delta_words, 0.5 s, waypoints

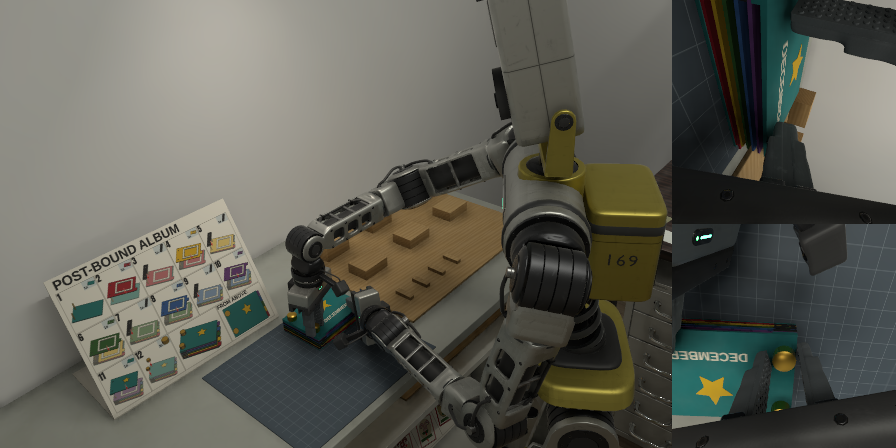R -120 921 1126, -1 100 0, -43 0 -90, 28. L -39 926 1206, -37 28 89, -11 -96 26, 0. Base. Camera 973, -4 51 86, 100 8 0

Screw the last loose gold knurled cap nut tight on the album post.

R right 0 ccw 61 L down 3 near 1 tipaway 0 B500500500
